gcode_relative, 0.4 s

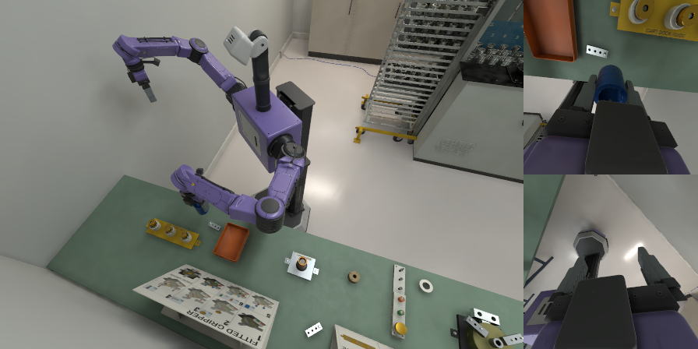R 451 -374 390, 0 0 -100, 0 -100 0, 94. L 467 159 153, 1 -1 -100, 60 -80 1, 50. Base. Camera 416 728 1021, -24 -53 -81, -87 49 -7

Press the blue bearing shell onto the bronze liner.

T2 G91 G1 X-7.0 Y68.3 Z0.6 A0.0 B0.0 C0.0 S39.6
